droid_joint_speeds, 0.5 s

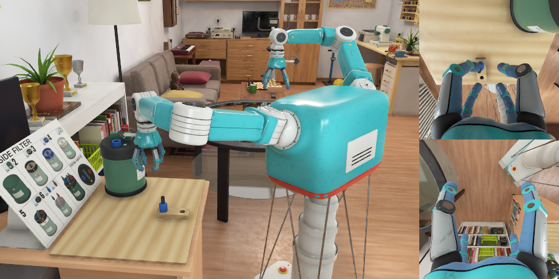R joints 127 66 -96 101 -55 90 147, 427 -208 320, 0 0 -100, 0 100 0, 126, tips 0 -73 123, 72 0 123, 0 72 123, -72 0 123. L joints 104 118 -102 114 -76 84 12, 323 536 179, 1 0 -100, 100 -2 1, 44, tips 0 28 123, 29 0 123, 0 -29 123, -28 0 123. Torso joints 342. Base. Camera -588 1041 685, 71 -59 -38, -64 -77 0

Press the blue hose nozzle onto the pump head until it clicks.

[0.00, 0.00, 0.00, 0.00, 0.00, 0.00, 0.00, 0.00, 0.000, 0.000, 0.000, 0.000, 0.000, 0.000, 0.000, 0.000, 0.000, 0.000, 0.000, 0.000, -0.05, 0.14, -0.38, 0.20, -0.24, -0.36, -0.01, 0.66, 0.000, 0.000, 0.000, 0.000, 0.000, 0.000, 0.000, 0.000, 0.000, 0.000, 0.000, 0.000, 0.000, 0.000, 0.000, 0.000]
